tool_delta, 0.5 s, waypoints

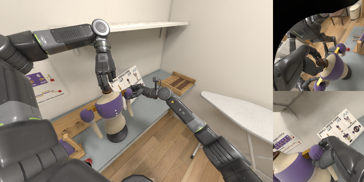R -50 371 423, -92 34 -19, -19 2 98, 49, tips 15 15 124, 21 79 126, 4 78 126, -13 73 122, -28 74 109. L -142 247 343, 1 100 0, -21 1 98, 25, tips 16 -27 124, 23 -67 125, 6 -66 125, -10 -42 56, -22 -41 51. Base. Camera 690, 0 64 77, 100 0 0

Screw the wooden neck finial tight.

R501500501500500500486t501517497i500490499m500495499r500499500l500500500 L501500499499501502485t497491498i500506499m500504499r500499499l501501500 B500500500
